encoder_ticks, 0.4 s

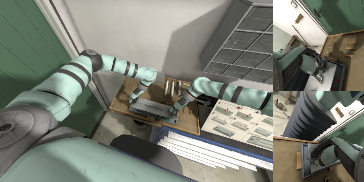R joints 72 51 -89 95 145 -75 -72, 365 -125 1044, 0 0 -100, -72 70 0, 22, tips 13 23 105, 20 57 106, 5 57 105. L joints 79 34 -93 88 148 -120 -104, 364 134 1045, 0 0 -100, 85 -53 0, 23, tips 13 -22 105, 20 -58 105, 5 -58 105. Torso joints 435. Base. Head 18 52. Camera 67 23 1561, 58 19 -79, 31 -95 0
2870,2625,1036,3125,3695,1192,1223,22,13,23,105,20,57,106,5,57,105,2947,2438,994,3049,3738,679,868,23,13,-22,105,20,-58,105,5,-58,105,435,0,0,2048,2253,2640

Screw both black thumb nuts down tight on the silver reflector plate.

2868,2627,1037,3125,3695,1196,1225,4,13,34,102,19,49,104,5,51,104,2947,2436,993,3048,3737,676,865,19,13,-21,105,20,-51,105,5,-57,105,435,0,0,2048,2253,2640
